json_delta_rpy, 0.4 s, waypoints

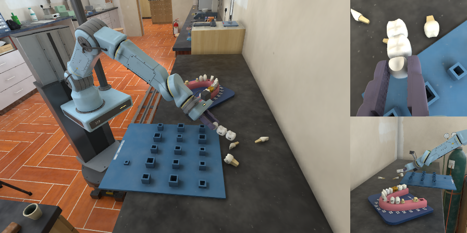R 819 65 90, 84 2 -54, 5 -100 5, 22. Camera 1017 -368 491, -51 61 -61, 79 61 -6

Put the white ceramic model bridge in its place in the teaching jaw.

{"arm": {"position": {"x": 88.1, "y": 87.7, "z": -13.8}, "rotation": {"roll": 0.2, "pitch": -3.4, "yaw": 4.1}, "grip": 0.00}}
